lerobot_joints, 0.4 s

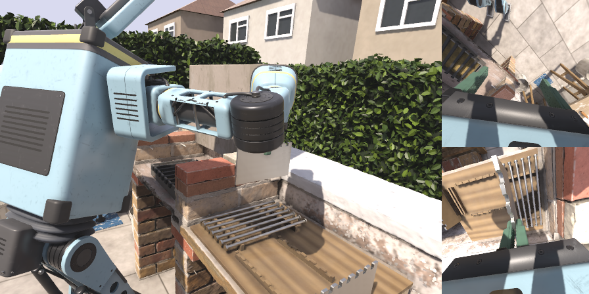R joints 115 113 -80 128 98 -104 50, 232 -520 292, -1 0 -100, 56 83 -1, 6. L joints 129 67 -78 124 115 -110 63, 342 308 401, 0 0 -100, 0 100 0, 110. Torso joints 465. Base. Camera -538 -707 506, 89 39 -26, 41 -91 5
{"right_j1.pos": 114.9, "right_j2.pos": 113.0, "right_j3.pos": -80.5, "right_j4.pos": 127.8, "right_j5.pos": 97.6, "right_j6.pos": -104.0, "right_j7.pos": 49.8, "right_grip.pos": 5, "left_j1.pos": 129.1, "left_j2.pos": 67.2, "left_j3.pos": -77.9, "left_j4.pos": 124.4, "left_j5.pos": 115.0, "left_j6.pos": -110.1, "left_j7.pos": 62.6, "left_grip.pos": 100, "t1.pos": 465.0, "forward.pos": 0.0, "left.pos": 0.0, "turn_left.pos": 0.0}

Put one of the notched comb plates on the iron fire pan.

{"right_j1.pos": 115.3, "right_j2.pos": 89.9, "right_j3.pos": -76.9, "right_j4.pos": 125.7, "right_j5.pos": 102.2, "right_j6.pos": -106.5, "right_j7.pos": 71.9, "right_grip.pos": 0, "left_j1.pos": 128.8, "left_j2.pos": 67.4, "left_j3.pos": -78.1, "left_j4.pos": 124.5, "left_j5.pos": 114.8, "left_j6.pos": -109.9, "left_j7.pos": 62.4, "left_grip.pos": 100, "t1.pos": 466.1, "forward.pos": 0.0, "left.pos": 0.0, "turn_left.pos": 0.0}
